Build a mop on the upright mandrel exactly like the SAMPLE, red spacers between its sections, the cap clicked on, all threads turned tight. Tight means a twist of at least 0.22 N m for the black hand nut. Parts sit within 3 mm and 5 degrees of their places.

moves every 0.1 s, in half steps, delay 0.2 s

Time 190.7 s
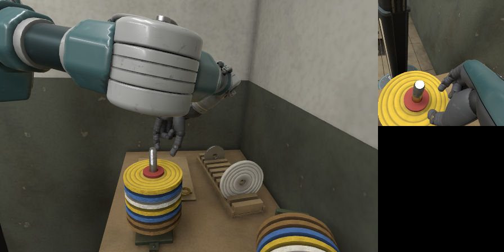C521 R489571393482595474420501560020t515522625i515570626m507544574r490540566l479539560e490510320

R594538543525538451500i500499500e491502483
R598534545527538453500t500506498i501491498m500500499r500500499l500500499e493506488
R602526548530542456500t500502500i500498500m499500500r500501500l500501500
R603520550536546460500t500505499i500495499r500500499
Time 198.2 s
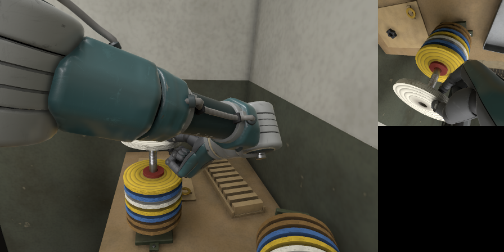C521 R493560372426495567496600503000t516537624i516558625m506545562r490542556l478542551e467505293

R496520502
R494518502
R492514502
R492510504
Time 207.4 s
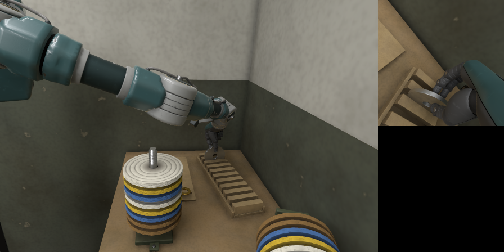C521 R531609474520598506473500596015t515532624i524562625m506562626r490540566l478539560e490535382

hold
hold
Rt500503500i500497500m500496500
Rt500506500i500495500m500494500
Ri500495500m500494500
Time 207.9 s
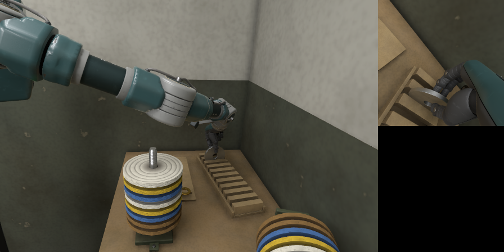C521 R531610474520598506473500596015t515532624i524562625m506562626r490540566l478539560e490536383

Rt500505500i500495500m500494500
Rt500500499i500495500m500499499
R496498500t500505498i499498499m500497498
Rt502515494i498494497m500493496r500501498l501500498
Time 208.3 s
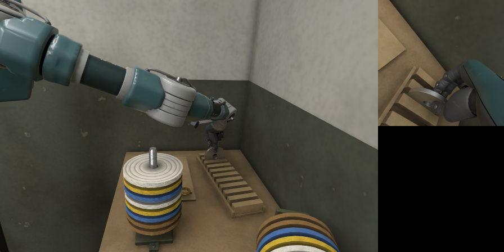C521 R531610474520598506473500596006t515536625i524557626m506556626r490540566l478539560e490536383

Rt503525491i498491496m499489495r500500497
R496496500t503526489i498489495m499488494r500500497l501501497
R496490500m499488494r500500497
R496482500i497488495r500500497l501500498
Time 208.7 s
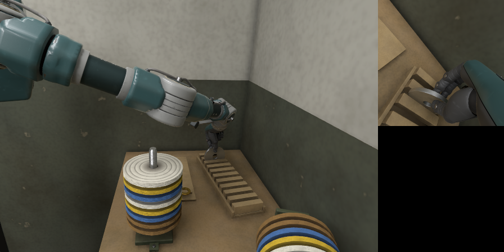C521 R531610474520598506473500596003t515538624i524556625m506555625r490540564l479539558e490536382

R496468502r500500497l500500498
R496456500r500500497l500500498e513474491
R496442500e517466489
R496434498498502500500t503524490r500501497l500501498e517460487
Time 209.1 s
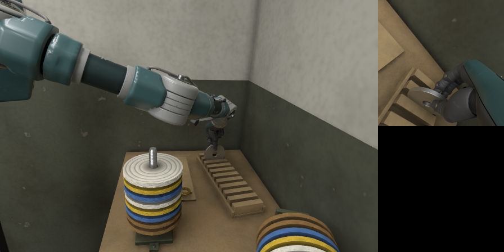C521 R530607474520598506473500596002t515538624i524556625m506556625r490540560l479540555e491535381

R493430490492512508500e517454487
R489434477483526515500e519444489
R486448463475542525500r499501499l500501498
R485466451470552530500
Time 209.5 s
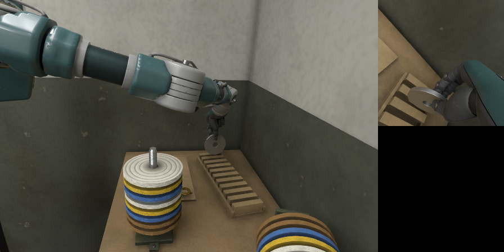C521 R530594472517599501479502598002t515538624i524556625m506556625r490541557l479541552e494526378

R485480445470560536500
R487486443472562537500t502524490r500502499
R485488439474562537500
R483484435476564537500e509478476
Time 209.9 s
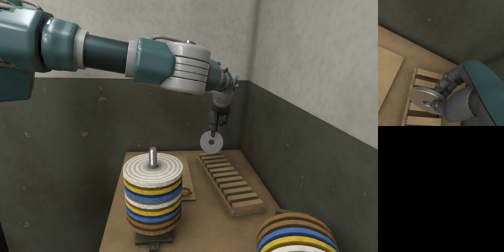C521 R527589463496598483507517598002t515538624i524556625m506556625r490542556l478542551e497517374

R482480429474564537500
R480474425474564535500
R476466419474564535500
R475460415472564535500
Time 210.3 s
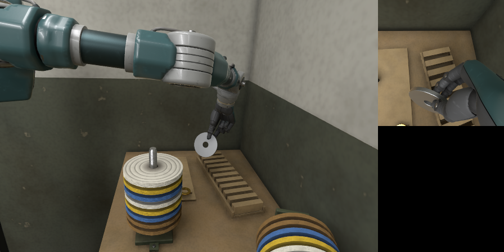C521 R523585448458587476544543579002t515538624i524556625m506556625r490543556l478542551e499512368

R471454408470560536500e501468440
R469450404468558538500
R465446400468558540500
R464446396470558542500
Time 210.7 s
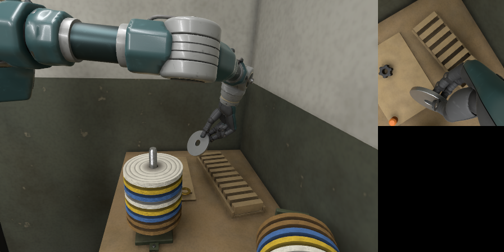C521 R517577431430570486558567546002t515538624i524556625m506555625r490543556l478542551e499507355

R462448394475556547500
R460452394481556549500
R458456396487556551500
R454460395495556552500e450502385
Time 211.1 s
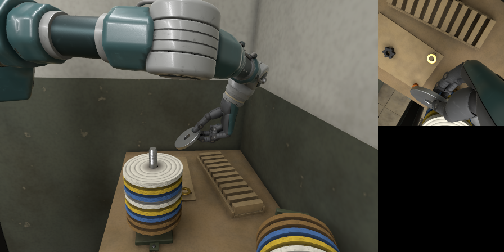C521 R510567413413549505549586513002t515538624i524556625m506555625r490543556l478542551e497503337

R452464393503556552500
R450470391511556551500
R451480397518552543500
R455490409518544533500
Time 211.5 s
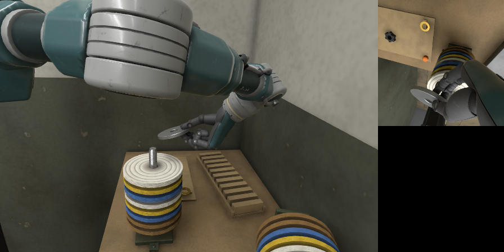C521 R500558390411513543513599496003t515538624i524556625m506555625r490543556l478542551e486503314

R467498436515528521500
R480504461507514510500
R491506483504504504500
R494502496
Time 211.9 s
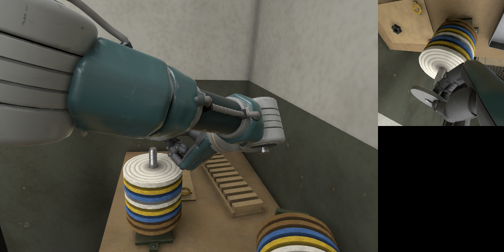C521 R494555375425492565494600506003t515538624i524556625m506555625r490543556l478542551e469505294

hold
hold
hold
hold
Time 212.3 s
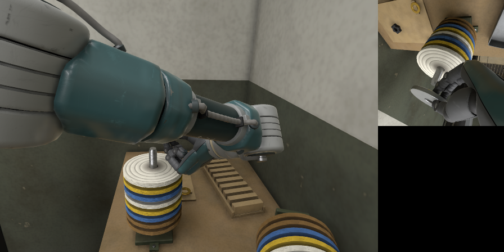C521 R493556373426489567492599507003t515538624i524556625m506555625r490543556l478542551e467506293

R487508511500500498500
R477520521498500498500
R475530523498500498500
R479532517498500498500
R487528509
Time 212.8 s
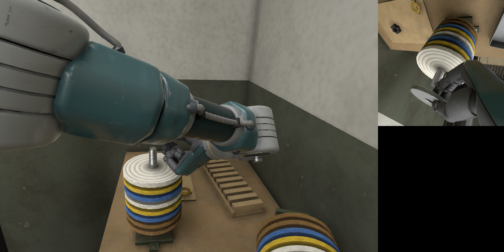C521 R491558375426491566493600507003t515538624i524556625m506555625r490543556l478542551e467506293

R494524504
R498518502t502525489m500489495
R496516502
R492508504
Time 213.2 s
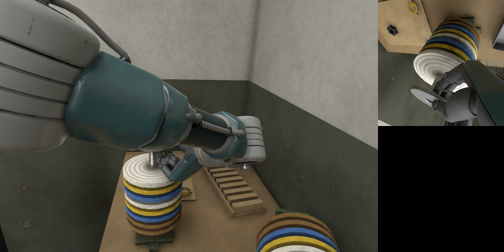C521 R489564377426492566494600506003t515538624i524556625m506555625r490543556l478542551e468507294

R490506503
R488504503
R488504503
R494504504
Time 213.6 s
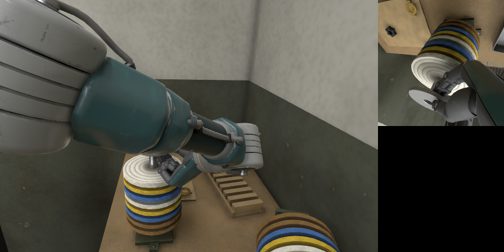C521 R488567378426492566494600506002t515538624i524556625m507555625r490543556l478542551e469507294

R498506502
hold
R498502502
hold
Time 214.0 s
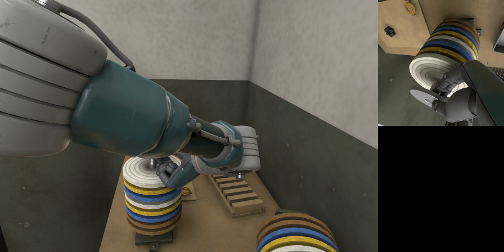C521 R488569378426492567494600506002t515538624i524556625m507555625r490543556l478542551e469507295

R498500500
hold
hold
R498498502
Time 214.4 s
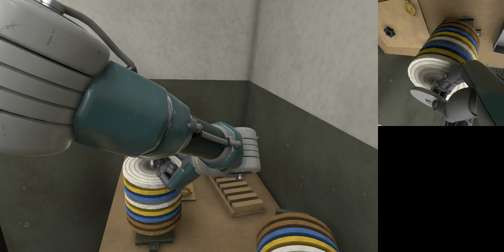C521 R488569378426492566494600505002t515538624i524556625m507555625r490543556l478542551e469508295

R498498502492502492500
R496496502481500479500
R494498504472500468500
R494500506468500464500
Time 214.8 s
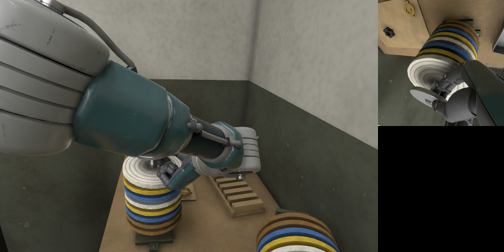C521 R488569378426493567494600505002t515538624i524556625m507555625r490543556l478542551e469507294

R494506506470500464500
R492508506472500466500
R492510506476500471500
R492508508479500477500
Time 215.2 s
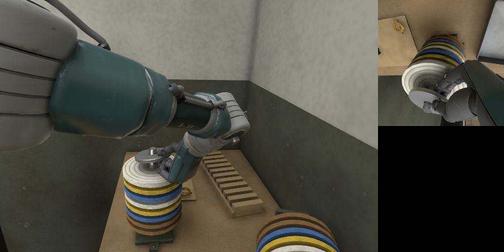C521 R488570378427521565516598486002t515538624i524556625m507555625r490543556l478542551e465505291

R492506506485500483500t502523490m498487494
R492506506m498486493
R494506504
R494504504
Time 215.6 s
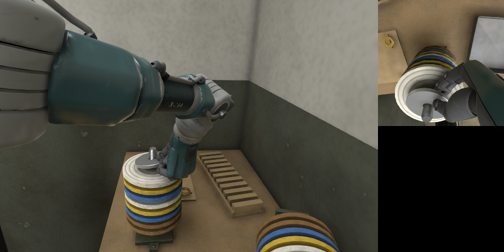C521 R487573378433544560533590471002t514540624i524557626m508557626r490543556l478542551e464505291

hold
Rt503522491m497485492
hold
hold
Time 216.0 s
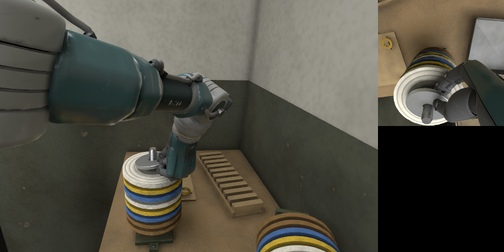C521 R487573378434547559535588469002t514540623i524557626m508557626r490543556l478542551e464505291

Rt503517493i498489496m499488494
Rt501507498i499496499m500495498
R496500500t500499500i500501500m501500500
R498500498t500499500m501501500
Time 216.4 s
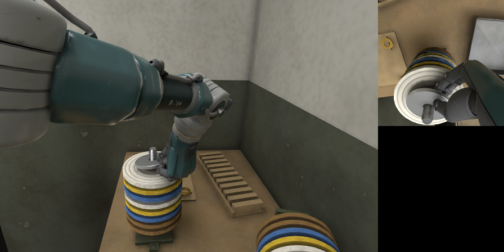C521 R488573378434547559535588469002t514540624i524557626m506557626r490543556l478542551e464505291

R504498492t500498500i500501500m500502500
R513496485t500498500i500502500m500503500
R523490477t500495499i500504499m500507499r500499501l500500501
R527480473t501493500i500507499m500509499r500498503l500499503
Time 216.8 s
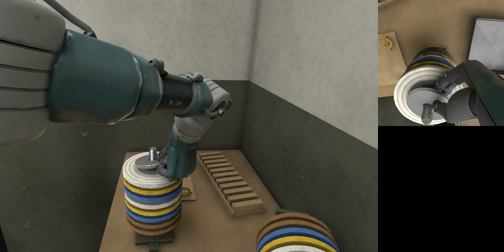C521 R488573378434547559535588469006t514537624i524559626m506558627r490543556l478542551e464505291

R532464470m500508498r500497504l501497504
R532448470t501496501i500502500m500503499r500498506l500499504
R527436473i500499500m500499500r500499504l500500502
R519434481498500500500l500500502
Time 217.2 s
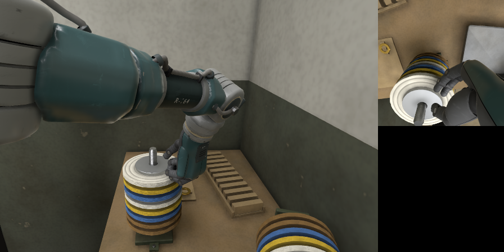C521 R494569372434547559535588469020t515531624i524566625m506567625r490541559l478540553e463504290

R509444490m500498500r500500502
R504462496r500500502l501500502
R500480498m500499500r500500502
Rr500500502l500500502
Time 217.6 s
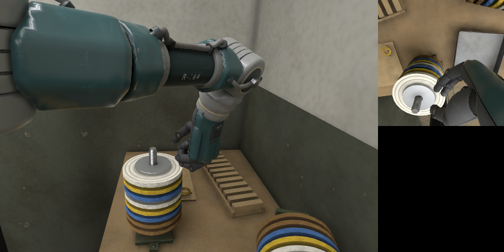C521 R498557368434547559535588468021t515529624i524565625m506566625r490540563l478539556e461504289

Rl500500502
hold
hold
hold
hold
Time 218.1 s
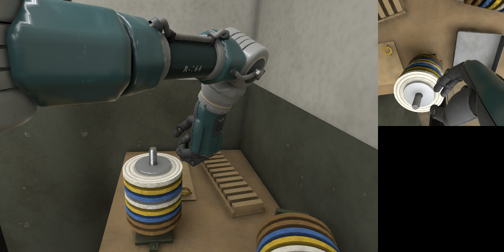C521 R499555368434547559535588469021t515529624i524565625m506565625r490540566l478540559e461503289

Rt500496501i500506502m500497498
Rt500483502i498519503m499485486
Rt500469501i496531501m499478467
Rt500466498i493532497m500483461
Rt500476496i494521495m501495470
Rt500488497i495509497m501500485
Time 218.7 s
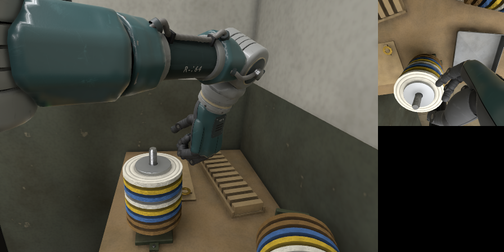C521 R499555368434547559535588469039t515512627i522585628m505548608r490540566l478540559e461503289

Rm500500494
Rm500501496
Ri500501500m500501497
R500500506498500498500t500509501i500496501
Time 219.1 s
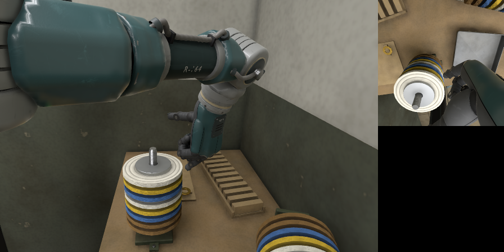C521 R499555368434547559535588469070t515488623i515605624m506543577r490540566l478540559e461503289

R505506516494498492500t500515502i500490502
R516516533487494481500t500515501i500488501
R527534556476488469500t500512500i500493499
R534552574466486458500t500510499i500496498
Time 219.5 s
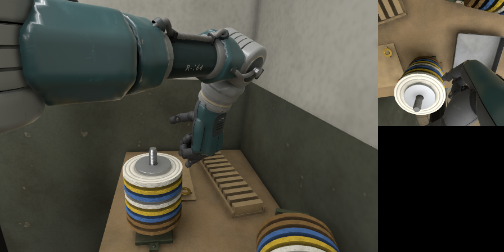C521 R500556369435551557538586467055t515499625i515595627m506544575r490540566l478540559e462503289

R536568584465486450500t500505500i500493499
R531578588467490448500t500505500i500495500
R523586585469492448500t500509500i500492501m500500499
R515590585473496452500t500499500i500499500e578494612
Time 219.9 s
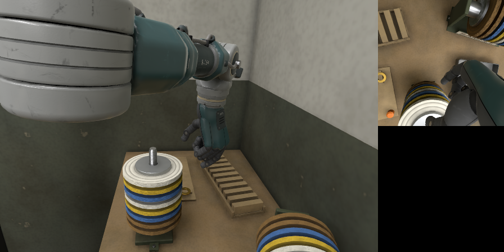C521 R508568383450578537564563455040t515510624i515586625m506544575r490540566l478540559e475504300

R507594585474500455500t501500500i500497500e571502624
R499590584476506457500t501514498i501483498m500500498r500500498l501500499e563520638
R483592587478512463500t500501500i500497500m500500501r500500501l500499500
R473588589482520469500m500500501r500500501
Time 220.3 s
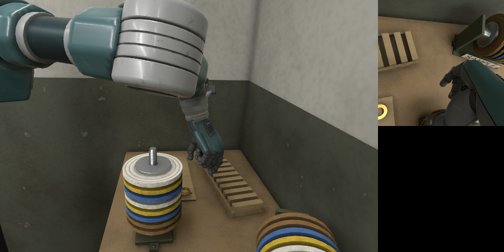C521 R512587400477595519580530448034t515513624i515581626m506544574r490540566l478540559e491505322

R461584590483526475500l500500501
R455580584485528479500i500503500
R456576570491526485500e483568621
R465568548494522492500
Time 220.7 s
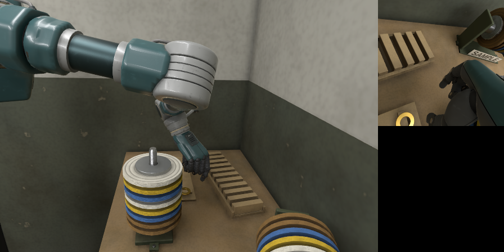C521 R508605417498600508575506434032t515514624i515579626m506544574r490540566l478539560e498517353

R481550523
R492532508500506500500
R498514500500502500500
hold
